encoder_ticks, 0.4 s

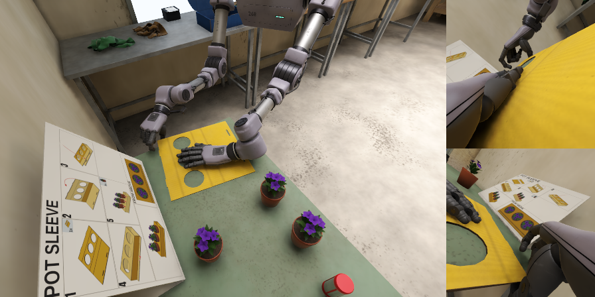R joints 26 -6 76 9 -36 -15, 717 -192 853, 50 9 -86, 85 15 51, 28, tips 16 17 108, 24 76 110, 5 43 74, -11 40 66, -27 37 60. L joints 46 -9 43 52 -64 -76, 673 -2 806, 17 -38 -91, -35 84 -42, 31, tips 59 -103 74, 30 -144 96, 5 -154 101, -20 -144 98, -44 -121 86. Torso joints 416. Base. Camera 1053 299 1445, -57 -33 -75, -45 89 -4
2346,1985,2914,2149,1638,1880,28,16,17,108,24,76,110,5,43,74,-11,40,66,-27,37,60,2570,1948,2542,2644,1318,1187,31,59,-103,74,30,-144,96,5,-154,101,-20,-144,98,-44,-121,86,416,0,0,2048

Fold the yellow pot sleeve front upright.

2409,1971,2892,2068,1479,1945,29,15,17,109,24,77,110,5,43,73,-11,40,65,-27,38,60,2566,1941,2536,2609,1313,1196,16,57,-104,74,29,-136,105,5,-142,113,-20,-145,97,-44,-122,86,416,0,0,2048
